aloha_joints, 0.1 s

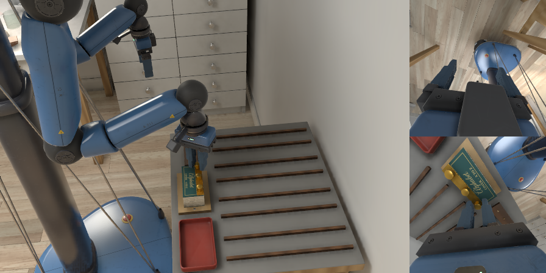R joints 4 -17 127 0 -110 -53, 321 -231 76, 0 1 -100, -76 65 0, 21. L joints 18 -21 133 0 -111 -18, 281 280 90, 0 0 -100, 0 -100 0, 94. Torso joints 720. Base. Camera 143 -1017 880, 19 73 -66, 95 -29 -5
[0.310, -0.375, 2.318, 0.000, -1.943, -0.310, 1.00, 0.069, -0.293, 2.211, 0.006, -1.920, -0.928, 0.23, 0.720, 0.000, 0.000, 0.000]

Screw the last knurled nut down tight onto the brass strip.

[0.310, -0.375, 2.317, 0.000, -1.943, -0.310, 1.00, 0.067, -0.291, 2.211, 0.003, -1.924, -1.440, 0.23, 0.720, 0.000, 0.000, 0.000]
